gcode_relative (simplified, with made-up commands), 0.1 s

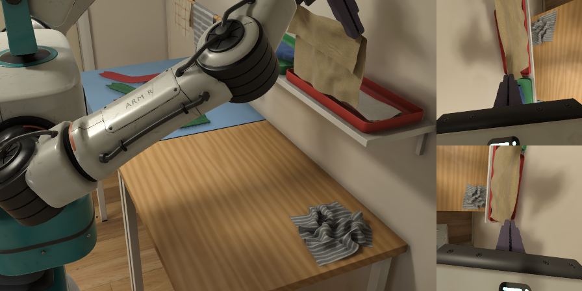R 635 -90 1292, 57 7 -82, 82 2 58, 2. L 629 129 1292, 58 -4 -81, -81 -3 -58, 2. Base. Camera 86 -823 1554, 31 81 -50, 93 -36 0

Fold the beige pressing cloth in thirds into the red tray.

T1 G91 G1 X8.8 Y0.0 Z-1.4 A0.1 B-0.9 C0.0 S4.5
T2 G91 G1 X8.9 Y0.3 Z-1.4 A-0.2 B-0.8 C0.0 S0.0
